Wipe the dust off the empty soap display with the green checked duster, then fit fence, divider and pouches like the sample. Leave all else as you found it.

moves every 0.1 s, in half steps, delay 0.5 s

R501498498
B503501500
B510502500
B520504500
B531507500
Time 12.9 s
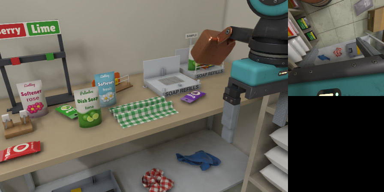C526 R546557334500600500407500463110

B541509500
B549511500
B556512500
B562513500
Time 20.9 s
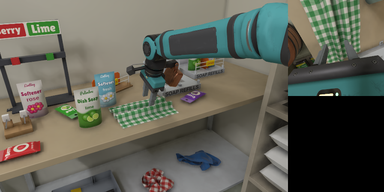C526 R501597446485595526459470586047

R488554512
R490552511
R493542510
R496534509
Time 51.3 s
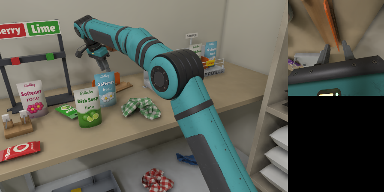C526 R450588513524594524429500570035

hold
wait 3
R501508499500498500500
R501522499
R501538499
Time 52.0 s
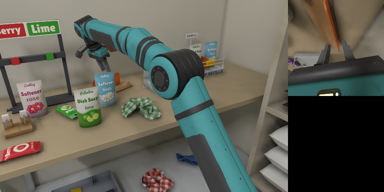C526 R450588513524594524429500570035

R501548499
R503554497501500501500
R503554497
R503548497
R503540500
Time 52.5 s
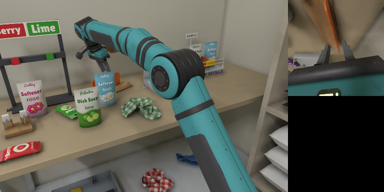C526 R450591513524594524428500570035

R503526500
hold
hold
hold
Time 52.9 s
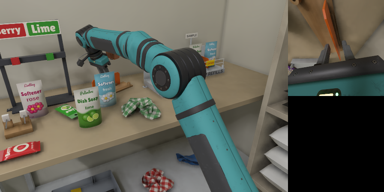C526 R450600513524594525428500570035

hold
R501496499500500500465
hold
hold
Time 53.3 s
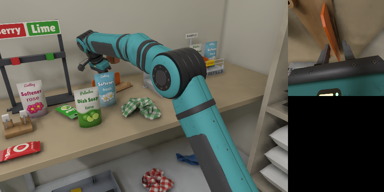C526 R450604513524594525428500570035

hold
hold
hold
hold
hold
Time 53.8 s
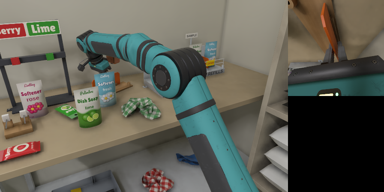C526 R450603513524594525428500570004

R503484497
R504470499
R511450497500496500500
R524436496500490500500
R548424492500478500500
R571416488500468500500
R593410484500458500500
R604406483501454502500
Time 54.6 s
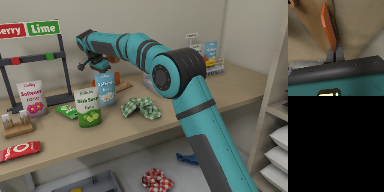C526 R450601513524594525428500570003

R610410482501450502500
R615416485501450502500
R620428488500450500500
R626438492500450500500
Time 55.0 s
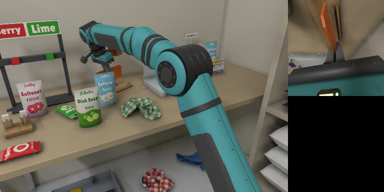C526 R457590512521594527421500561003

R629452497500450500500
R627466499500452500500
R611478500502460500500
R589486501502468500500
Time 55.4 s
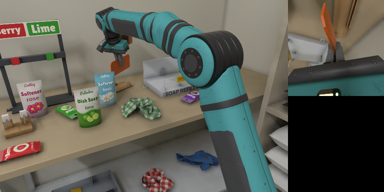C526 R474577509512594532407499538003

R568492502502476500500
R560494503500478500500
R572500507500474500500
R592502509500466500500
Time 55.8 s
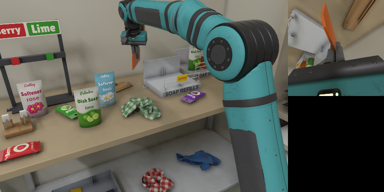C526 R494570509503594534401499512003

R611508517500458500500
R620516523500454500500
R612530537500454500500
R594544545500458500500
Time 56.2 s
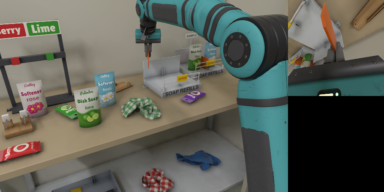C526 R506569510498594534400499495003

R568554545501466498500
R544558537501476498500
R523552524
R509544515502492501500
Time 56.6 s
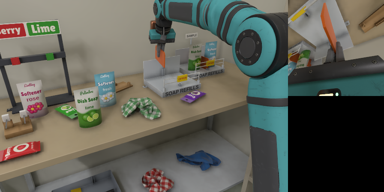C526 R522571513491594533403499475003

hold
R499516502
hold
hold
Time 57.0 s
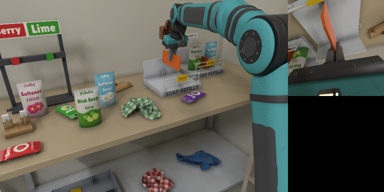C526 R532580520486594531409500458003

hold
hold
hold
R499496497
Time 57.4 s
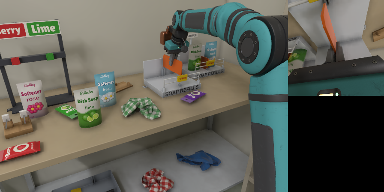C526 R533585521484594531410499456003

R495496496
hold
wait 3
R497502501501500498500
R496508503
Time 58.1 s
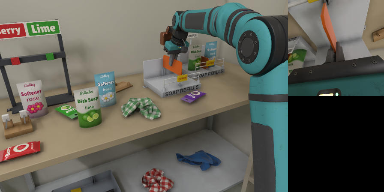C526 R532585521484594531410499456003

R496512505
R499512502
R502510501
R503508499
R501514498
R499524497
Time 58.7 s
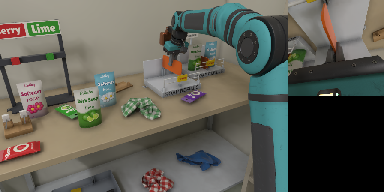C526 R532586521485594531410500456003

R497532496
R497536496
R497528496
R499522497
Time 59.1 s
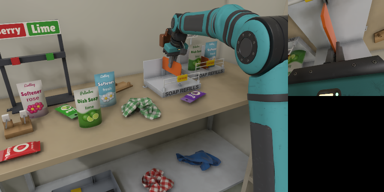C526 R532588522485594531410500456003

R501514498
R503510499
R503506499
R503508499
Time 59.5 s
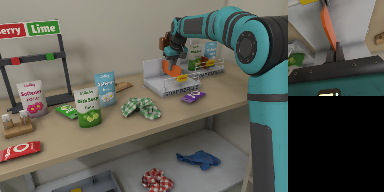C526 R532593522485594531410500456003

R501510498
R499514497
R499512497
hold
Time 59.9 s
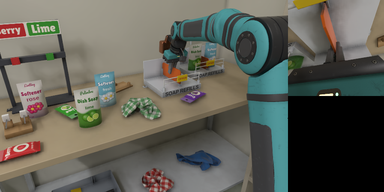C526 R532596522485594531410500456003

hold
hold
R498502499500500500535
hold
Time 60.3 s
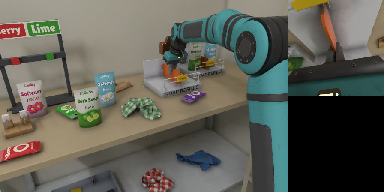C526 R532598522485594531410500456003

hold
hold
R500496496
hold
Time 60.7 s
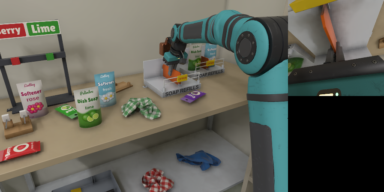C526 R532598522485594531410500456009

hold
hold
R499484497
R499468497
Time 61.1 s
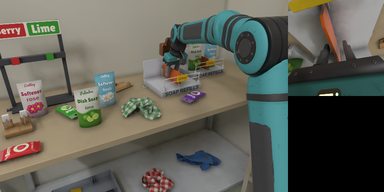C526 R532599522485594531410500456038

R499446497
R499428497
R492424494498506499500
R483428485496512500500
R466434470492524503500
R451436458489534504500
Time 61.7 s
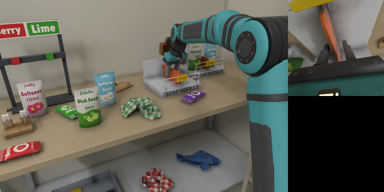C526 R532595522485594531410500456038

R439432448487542505500
R433432444485546507500
R428436441485546508500
R426440440486546509500
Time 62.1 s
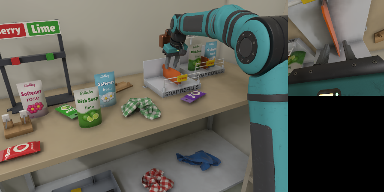C526 R531586521486594530409500459038

R423448439486548510500
R422454438487548511500
R422464435488548512500
R420468435488548512500
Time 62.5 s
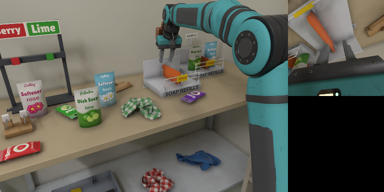C526 R521576513489596526402495481038

R417474434489548513500
R416480435490548514500
R416486434493546514500
R419488437494546514500
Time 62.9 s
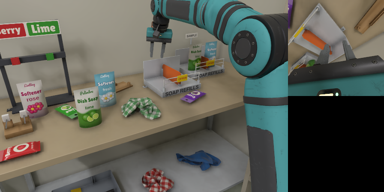C526 R509568504491597522401489507038

R431490445494538513500
R444494456496532511500
R457498467496524509500
R460498468498522508500
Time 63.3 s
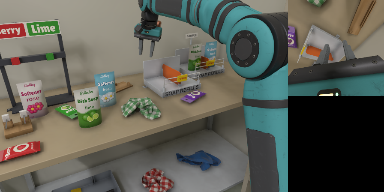C526 R497564494489598519407483533038

R451496461498528511500
R437496451499534513500
R424496442499542516500
R420498439500546516500
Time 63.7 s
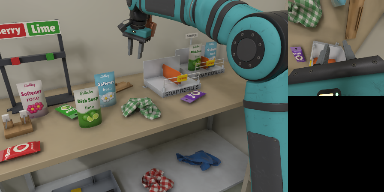C526 R486563486487597519417479552038

R418500437500546517500
R421502441499546516500
R432506448502540514500
R445512459502534511500
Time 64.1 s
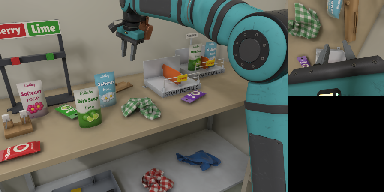C526 R477563480485597520428475564038

R462520474502524508500
R476526489
R487522498
R496512500499502502500
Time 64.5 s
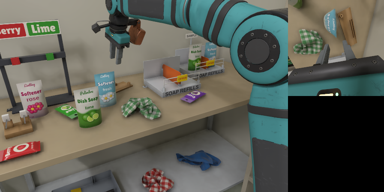C526 R465564471482595525448470580038

hold
hold
hold
hold
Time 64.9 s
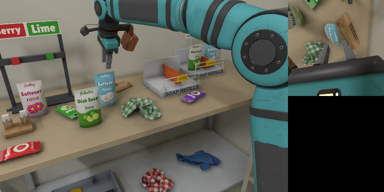C526 R458567467482594528460467586038

hold
R506498501
hold
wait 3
R502508501502500501489
